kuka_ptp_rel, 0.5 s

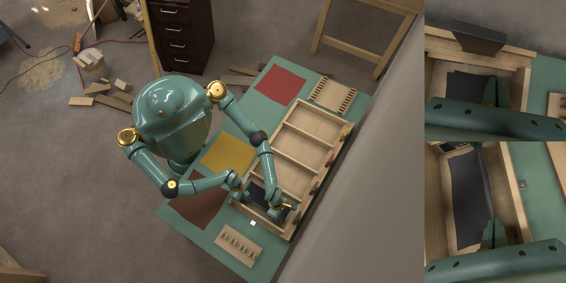R joints 94 -5 -109 76 79 -68 89, 541 123 846, 43 20 -88, 41 -91 -1, 2. L joints 73 17 -57 51 65 -83 74, 721 211 846, 43 4 -90, 35 -93 13, 2. Torso joints 284. Base. Camera 908 -139 2396, -43 16 -89, 51 85 -9

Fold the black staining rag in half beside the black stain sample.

R: PTP_REL {A1 -0.70, A2 0.19, A3 -0.68, A4 -0.33, A5 -1.09, A6 0.06, A7 0.51}
R: GRIP(0.0)
L: PTP_REL {A1 0.09, A2 -1.68, A3 -0.31, A4 -2.87, A5 -0.91, A6 1.72, A7 -1.03}
L: GRIP(0.0)
